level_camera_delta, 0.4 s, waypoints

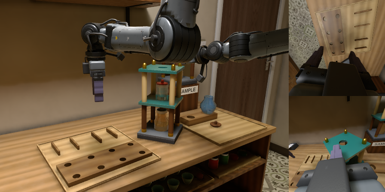R 124 114 975, -66 21 72, 73 0 68, 0. L -163 218 795, 0 100 0, -27 0 96, 85. Base. Camera 1292, 0 27 96, 100 -1 0

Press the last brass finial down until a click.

R501508500500500499501 L500500500
